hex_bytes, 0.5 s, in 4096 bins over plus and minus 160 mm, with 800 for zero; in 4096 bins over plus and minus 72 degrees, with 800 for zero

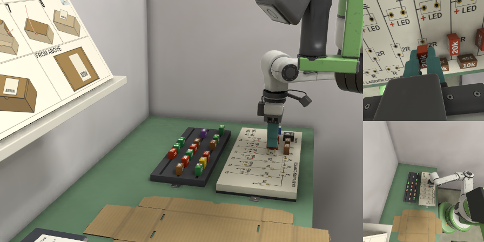R 263 487 1336, 0 100 0, 26 0 97, 15. Base. Camera 530, 0 30 95, 100 0 0

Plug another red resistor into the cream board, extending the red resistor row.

807808938800800800FFF800800800
